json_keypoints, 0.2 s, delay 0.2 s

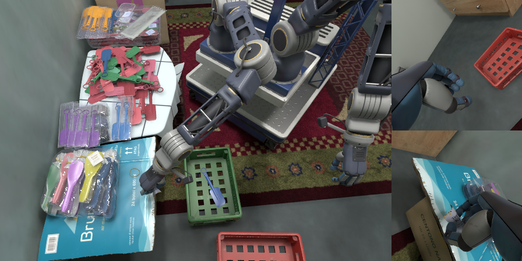R 849 57 308, 0 0 -100, 94 -34 0, 6, tips 15 26 90, 15 53 91, 5 37 60, -8 34 54. L 500 471 439, 0 0 -100, -79 -62 0, 20, tips 13 -23 104, 18 -55 105, 3 -56 105, -11 -56 103. Camera 942 319 1065, -40 -34 -85, -64 77 -1
{"right": {"points": [848.8, 57.4, 428.3, 836.9, 61.9, 308.3, 861.4, 52.9, 308.4], "thumb": [14.6, 26.1, 90.5], "index": [15.1, 52.9, 91.2], "middle": [5.2, 36.7, 60.3], "ring": [-8.1, 33.9, 53.7]}, "left": {"points": [499.0, 470.6, 559.2, 483.8, 458.3, 439.1, 515.4, 483.1, 439.3], "thumb": [12.6, -22.7, 104.3], "index": [17.8, -55.4, 105.2], "middle": [3.3, -55.7, 105.4], "ring": [-11.0, -55.6, 102.6]}}

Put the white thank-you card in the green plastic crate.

{"right": {"points": [807.6, 99.6, 433.4, 794.9, 99.8, 313.4, 819.3, 98.5, 313.3], "thumb": [14.8, 27.1, 90.1], "index": [15.2, 52.0, 91.0], "middle": [5.2, 36.7, 60.5], "ring": [-8.1, 34.2, 53.4]}, "left": {"points": [498.7, 470.8, 559.3, 483.7, 458.6, 439.2, 515.0, 483.2, 439.4], "thumb": [12.5, -22.4, 104.7], "index": [17.1, -55.3, 105.0], "middle": [3.2, -55.3, 105.5]}}
